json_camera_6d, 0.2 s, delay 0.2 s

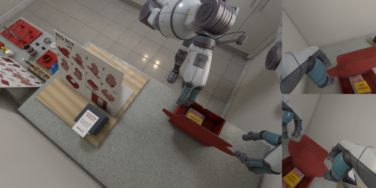R 169 0 519, -7 57 82, -41 73 -54, 44, tips 21 26 153, 30 91 155, 6 90 155. L 360 182 487, -18 15 97, 44 -87 21, 40, tips 21 -28 153, 30 -89 155, 6 -88 154. Base. Camera 1620, -2 -37 -93
{"right": {"position": [0.169, 0.000, 0.519], "rotation": [0.912, 0.368, -0.183, -0.406, 0.735, -0.543], "gripper": 0.044, "thumb": [0.021, 0.026, 0.153], "index": [0.030, 0.091, 0.155], "middle": [0.006, 0.090, 0.155]}, "left": {"position": [0.360, 0.182, 0.487], "rotation": [-0.880, -0.467, -0.091, 0.441, -0.872, 0.213], "gripper": 0.040, "thumb": [0.021, -0.028, 0.153], "index": [0.030, -0.089, 0.155], "middle": [0.006, -0.088, 0.154]}, "base": [0.000, 0.000, 0.000]}

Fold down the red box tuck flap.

{"right": {"position": [0.208, 0.061, 0.455], "rotation": [0.842, 0.492, -0.221, -0.533, 0.697, -0.480], "gripper": 0.036, "thumb": [0.021, 0.027, 0.153], "index": [0.030, 0.088, 0.155], "middle": [0.006, 0.088, 0.155]}, "left": {"position": [0.362, 0.209, 0.467], "rotation": [-0.829, -0.554, -0.079, 0.518, -0.814, 0.263], "gripper": 0.040, "thumb": [0.022, -0.027, 0.152], "index": [0.030, -0.089, 0.155], "middle": [0.006, -0.088, 0.154]}, "base": [0.000, 0.000, 0.000]}
